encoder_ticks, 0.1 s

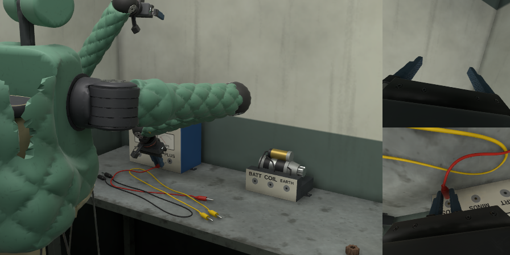R joints 83 25 -110 93 -131 69 -82, 872 -48 56, 48 -13 -87, 26 96 0, 16. L joints 69 7 -36 110 5 -103 37, 847 -18 674, 95 -2 -32, 2 100 0, 110. Torso joints 820. Base. Camera -1237 -912 867, 91 31 -28, 32 -95 0
2996,2334,798,3105,561,2828,1117,16,2838,2127,1637,3295,2103,881,2472,110,820,0,0,2048

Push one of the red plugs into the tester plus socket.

2997,2336,799,3098,564,2823,1110,0,2838,2126,1637,3295,2103,881,2472,110,820,0,0,2048
